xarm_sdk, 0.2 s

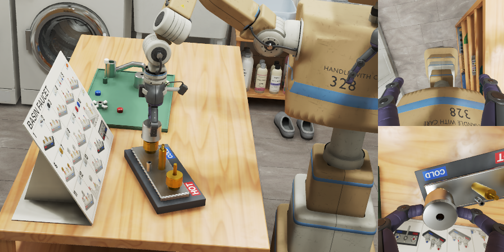R 287 -570 968, 0 0 -100, 97 24 0, 46, tips 0 -34 132, 0 30 131. L 284 -8 1186, 0 0 -100, 0 -100 0, 126, tips 0 75 146, 0 -74 147. Base. Camera 1752 -337 1810, -87 -8 -48, -13 99 8
right.set_servo_cartesian([286.9, -570.0, 967.9, 179.9, 0.2, 103.7])
right.set_gripper_position(313)
right.move_thumb(0.0, -33.5, 132.3)
right.move_index(0.0, 29.5, 130.7)
left.set_servo_cartesian([283.6, -8.0, 1186.2, -179.9, 0.1, 0.0])
left.set_gripper_position(850)
left.move_thumb(0.0, 74.6, 146.0)
left.move_index(0.0, -74.0, 146.5)
base.move(0.0, 0.0, 0.0)

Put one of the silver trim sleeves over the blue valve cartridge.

right.set_servo_cartesian([286.5, -570.2, 963.0, 180.0, 0.1, 103.7])
right.set_gripper_position(213)
right.move_thumb(0.0, -24.2, 129.3)
right.move_index(0.0, 15.8, 126.0)
left.set_servo_cartesian([283.4, -8.0, 1186.2, -179.9, 0.1, 0.0])
